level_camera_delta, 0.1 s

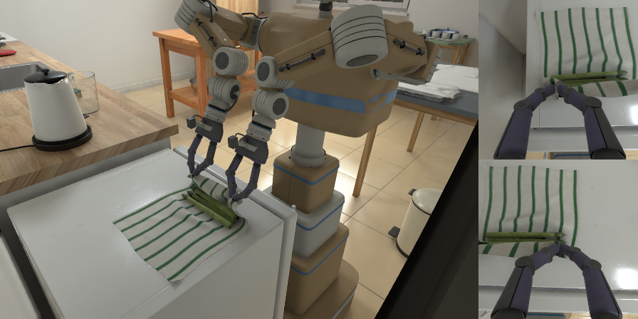R -114 474 750, -34 88 -33, -70 0 71, 0, tips 0 -6 147, 0 9 148. L -2 472 637, -34 88 -34, -70 0 71, 0, tips 0 6 147, 0 -10 147. Base. Camera 1409, 1 51 86, 100 -2 0

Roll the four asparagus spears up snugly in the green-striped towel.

R483518483495500504500t500522488i500469482 L482518482495500504500t500479489i500530484 B500500500
